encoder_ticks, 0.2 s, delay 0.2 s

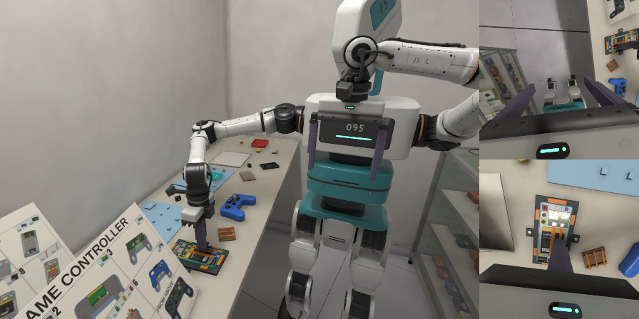R joints 61 69 -69 100 -101 85 -66, 435 -391 34, 0 0 -100, -100 -10 0, 0. L joints 125 10 -89 87 124 -98 80, 373 -15 348, 0 0 -100, 0 -100 0, 128. Torso joints 404. Base. Camera 992 4 611, -84 -39 -38, -42 91 -1
2740,2828,1260,3187,895,3020,1302,0,3469,2156,1030,3034,3461,936,2955,128,404,0,0,2048

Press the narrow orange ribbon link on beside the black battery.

2727,2822,1254,3175,886,3002,1298,0,3468,2153,1029,3028,3460,935,2952,128,404,0,0,2048
